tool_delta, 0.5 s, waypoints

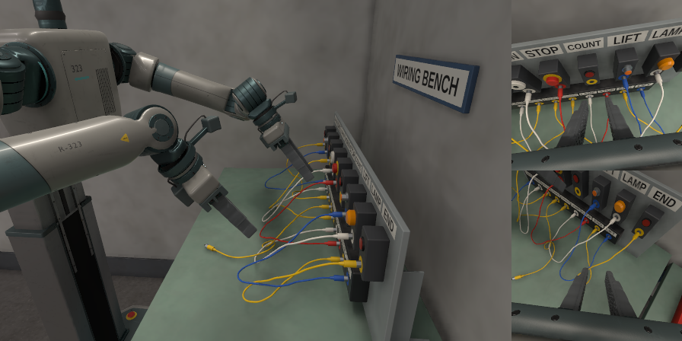R -35 333 525, 52 82 25, 44 0 -90, 35. L 130 335 777, 58 81 -7, -11 -1 -99, 34. Base. Camera 607, -1 38 92, 100 3 0

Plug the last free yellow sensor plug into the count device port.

R481389543542501441500 L481295449501499500500 B500500500
